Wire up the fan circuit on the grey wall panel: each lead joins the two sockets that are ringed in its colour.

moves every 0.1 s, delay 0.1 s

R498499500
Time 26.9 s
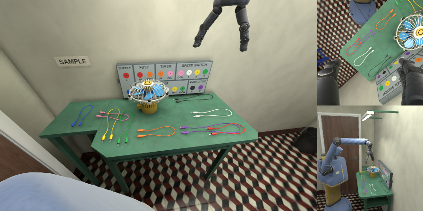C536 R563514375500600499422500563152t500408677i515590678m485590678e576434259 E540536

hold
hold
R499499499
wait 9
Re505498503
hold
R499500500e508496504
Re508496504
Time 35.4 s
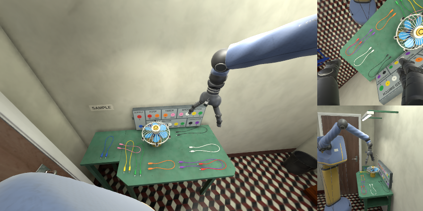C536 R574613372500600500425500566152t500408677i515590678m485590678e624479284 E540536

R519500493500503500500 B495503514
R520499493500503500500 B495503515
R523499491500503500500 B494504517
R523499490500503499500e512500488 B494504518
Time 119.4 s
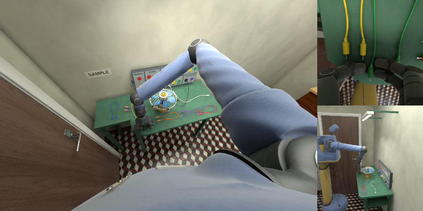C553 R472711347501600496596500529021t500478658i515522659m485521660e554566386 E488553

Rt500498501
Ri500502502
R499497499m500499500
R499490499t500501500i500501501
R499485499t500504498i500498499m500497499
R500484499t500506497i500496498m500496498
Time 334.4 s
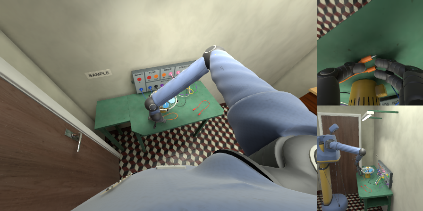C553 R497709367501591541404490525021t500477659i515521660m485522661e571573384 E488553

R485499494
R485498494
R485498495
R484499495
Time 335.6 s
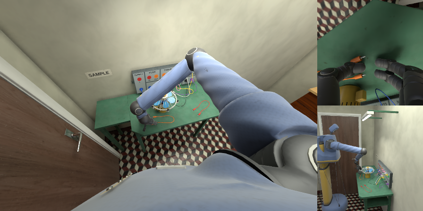C553 R478709361501591541404490525021t500477659i515521660m485522661e550576384 E488553

R485499494e472484500
R490499497e482488500
hold
hold
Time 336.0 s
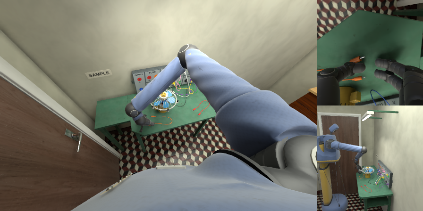C553 R474709360502591542404490525021t500477659i515521660m485522661e541571384 E488553

hold
hold
R496499498
R494498497
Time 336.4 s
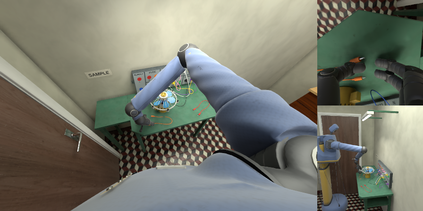C553 R474709360502591541404490525021t500478659i515521660m485522661e541571384 E488553

R496494497500496500500
R501489499499491500500
R503490499497483500500
R503495498495475500500e545484505
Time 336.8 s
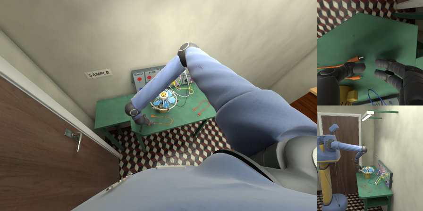C553 R473707360499591541402491519021t500478659i515521660m485522661e543569384 E488553

R503498498495470499500e542478504
R502497499495469498500
R501498498494468498500e541482501
R502498498494466497500
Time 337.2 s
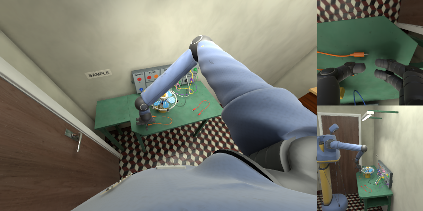C553 R474706359487594532402493480021t500477659i515521660m485522661e557562386 E488553

R502497499495465496500e543501497
R502498499495466496500e544513495
R502499499495466496500
R501498498496466495500e514500498
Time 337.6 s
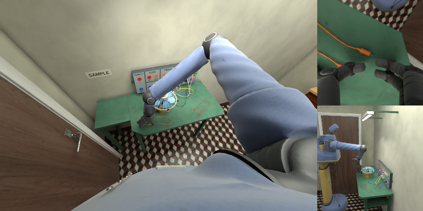C553 R475705358481597516423495436021t500477659i515521660m485522661e573560386 E488553

R500498498498466494500e508503499
R501499498499467494500
R500498498499467494500
R500497498500467494500
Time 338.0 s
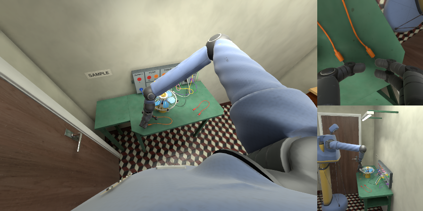C553 R475705357484599502469497405021t500477659i515521660m485522661e573558386 E488553

R500498497501468494500e482492502
R501498497501470494500e489502501
R501499498501476495500
R501499498502483496500
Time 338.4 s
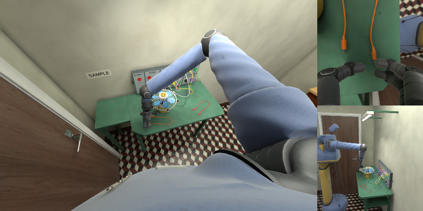C553 R476705357491600498509499400021t500477659i515521660m485522661e568557386 E488553

R499498498502489498500
R499498498501493499500
R500499499
R500499499500499499500
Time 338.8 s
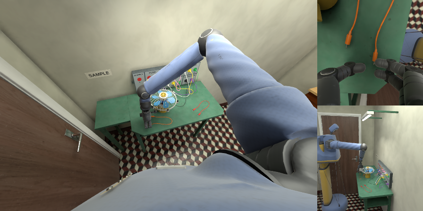C553 R476705357495600499529500404021t500477659i515521660m485522661e564555386 E488553

hold
hold
hold
R508499497500502500500
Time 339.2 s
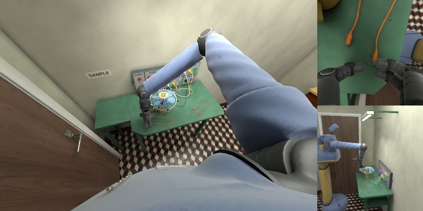C553 R476705357496600499529500404021t500477659i515521660m485522661e563555386 E488553

R516499496500504500500
R520499497500505500500
R518499497500504500500
R512499497500503500500
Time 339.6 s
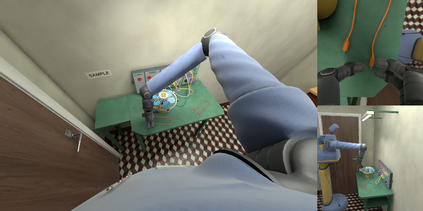C553 R482705356496600499525500403021t500477659i515521660m485522661e569556386 E488553

R507499498
hold
hold
hold
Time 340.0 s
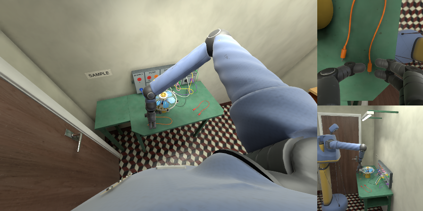C553 R486705355495600499522500402021t500477659i515521660m485522661e573556386 E488553

hold
R499506499
R499512498
R499514498
